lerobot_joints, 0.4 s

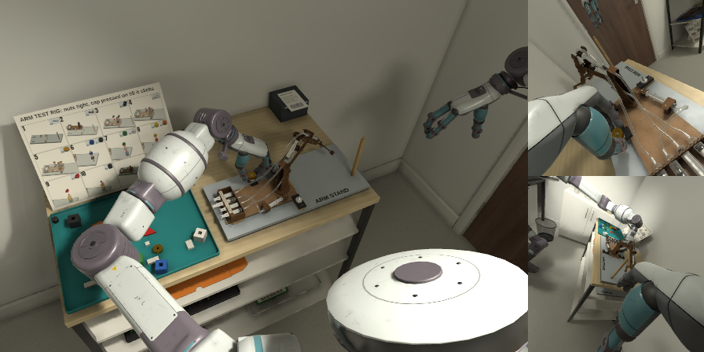R joints -22 127 52 65 149 -82 -83, 805 -449 222, 0 1 -100, 9 100 1, 119, tips 21 -14 152, 30 130 154, 6 130 155. L joints 110 44 -68 86 100 -71 -39, 824 159 61, -1 1 -100, -24 97 1, 23, tips 25 -33 154, 34 -75 154, 9 -78 154. Torso joints 291. Base. Camera -37 240 1015, 66 -9 -75, -10 -99 4
{"right_j1.pos": -22.4, "right_j2.pos": 127.1, "right_j3.pos": 52.3, "right_j4.pos": 64.8, "right_j5.pos": 148.7, "right_j6.pos": -82.2, "right_j7.pos": -82.8, "right_grip.pos": 100, "right_thumb_x.pos": 21.3, "right_thumb_y.pos": -13.6, "right_thumb_z.pos": 151.9, "right_index_x.pos": 29.9, "right_index_y.pos": 129.6, "right_index_z.pos": 153.6, "right_middle_x.pos": 5.8, "right_middle_y.pos": 130.3, "right_middle_z.pos": 154.5, "left_j1.pos": 110.3, "left_j2.pos": 43.8, "left_j3.pos": -68.0, "left_j4.pos": 85.7, "left_j5.pos": 100.3, "left_j6.pos": -71.4, "left_j7.pos": -38.8, "left_grip.pos": 19, "left_thumb_x.pos": 25.1, "left_thumb_y.pos": -33.4, "left_thumb_z.pos": 154.0, "left_index_x.pos": 33.6, "left_index_y.pos": -75.3, "left_index_z.pos": 153.7, "left_middle_x.pos": 9.3, "left_middle_y.pos": -77.7, "left_middle_z.pos": 153.8, "t1.pos": 290.9, "forward.pos": 0.0, "left.pos": 0.0, "turn_left.pos": 0.0}

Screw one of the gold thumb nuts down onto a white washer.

{"right_j1.pos": -22.5, "right_j2.pos": 127.1, "right_j3.pos": 52.3, "right_j4.pos": 64.8, "right_j5.pos": 148.6, "right_j6.pos": -82.2, "right_j7.pos": -82.8, "right_grip.pos": 100, "right_thumb_x.pos": 21.2, "right_thumb_y.pos": -13.5, "right_thumb_z.pos": 151.9, "right_index_x.pos": 30.0, "right_index_y.pos": 129.5, "right_index_z.pos": 153.6, "right_middle_x.pos": 5.7, "right_middle_y.pos": 130.2, "right_middle_z.pos": 154.5, "left_j1.pos": 111.0, "left_j2.pos": 49.0, "left_j3.pos": -72.0, "left_j4.pos": 98.8, "left_j5.pos": 76.8, "left_j6.pos": -61.5, "left_j7.pos": 8.5, "left_grip.pos": 20, "left_thumb_x.pos": 25.4, "left_thumb_y.pos": -34.6, "left_thumb_z.pos": 153.1, "left_index_x.pos": 33.7, "left_index_y.pos": -77.4, "left_index_z.pos": 153.6, "left_middle_x.pos": 9.3, "left_middle_y.pos": -80.0, "left_middle_z.pos": 153.8, "t1.pos": 292.1, "forward.pos": -0.2, "left.pos": 0.1, "turn_left.pos": 0.0}
